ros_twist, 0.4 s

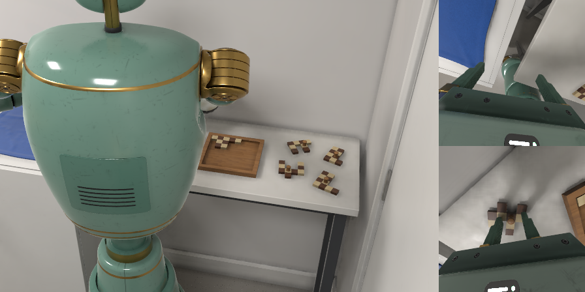R 543 -90 24, 0 0 -100, -51 -86 0, 40. L 366 185 73, 0 0 -100, 0 -100 0, 110. Base. Camera -1075 -247 1119, 81 1 -59, 3 -100 3

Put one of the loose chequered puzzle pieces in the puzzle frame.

right_twist: {linear: {x: 0.000, y: 0.000, z: 0.002}, angular: {x: 0.00, y: 0.00, z: 0.00}}
right_gripper: {position: 0.000}
left_twist: {linear: {x: 0.000, y: 0.000, z: 0.000}, angular: {x: 0.00, y: 0.00, z: 0.00}}
left_gripper: {position: 0.110}
cmd_vel: {linear: {x: 0.000, y: 0.000}, angular: {z: 0.000}}
